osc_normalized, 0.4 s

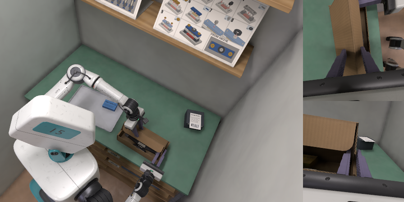R 508 -246 918, 97 25 -7, 25 -97 0, 16. L 467 -76 983, 12 -23 -97, -97 -24 -6, 43. Base. Camera -1 -392 2179, 47 29 -83, 68 -72 14

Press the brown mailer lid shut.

[-0.299, -0.091, 0.023, 0.014, 0.010, 0.000, 0.75, -0.026, -0.006, -0.028, 0.023, -0.084, -0.006, 0.35, 0.000, 0.000, 0.000]
